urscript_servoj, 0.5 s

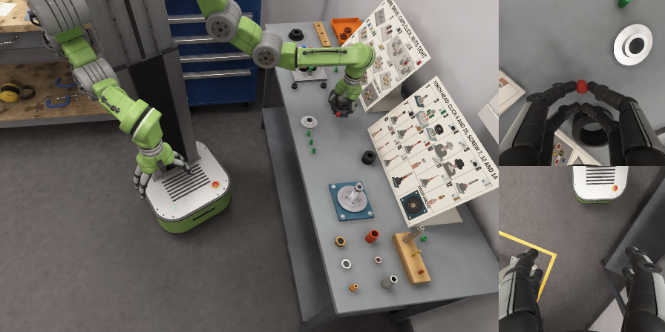R joints -6 -39 96 56 119 149 35, 430 -160 974, 0 0 -100, 0 100 0, 126, tips 18 -74 147, 18 74 147, -18 74 147, -18 -74 147. L joints 46 20 28 53 44 -125 21, 442 568 858, 1 0 -100, -92 -39 -1, 13, tips 19 15 147, 18 -15 147, -18 -8 145, -18 7 145. Torso joints 745. Base. Camera 950 -231 1761, -45 32 -83, 56 83 2
servoj([-0.1026, -0.6749, 1.6752, 0.9737, 2.0792, 2.6029, 0.6071]) # right
rq_move(0) # right
set_thumb([0.018, -0.074, 0.147]) # right
set_index([0.018, 0.074, 0.147]) # right
set_middle([-0.018, 0.074, 0.147]) # right
set_ring([-0.018, -0.074, 0.147]) # right
servoj([0.8000, 0.3543, 0.4838, 0.9244, 0.7704, -2.1847, 0.3672]) # left
rq_move(228) # left
set_thumb([0.019, 0.015, 0.147]) # left
set_index([0.018, -0.015, 0.147]) # left
set_middle([-0.018, -0.008, 0.145]) # left
set_ring([-0.018, 0.007, 0.145]) # left
set_torso([0.745])
set_base([0.000, 0.000, 0.0000])

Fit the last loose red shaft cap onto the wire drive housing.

servoj([-0.1026, -0.6748, 1.6794, 0.9706, 2.0770, 2.6058, 0.6049]) # right
servoj([0.9919, 0.2498, 0.5689, 1.0931, 0.9485, -2.4539, 0.0739]) # left
rq_move(255) # left
set_thumb([0.019, 0.004, 0.143]) # left
set_index([0.018, 0.000, 0.141]) # left
set_middle([-0.018, -0.001, 0.141]) # left
set_ring([-0.018, 0.000, 0.141]) # left
set_torso([0.744])
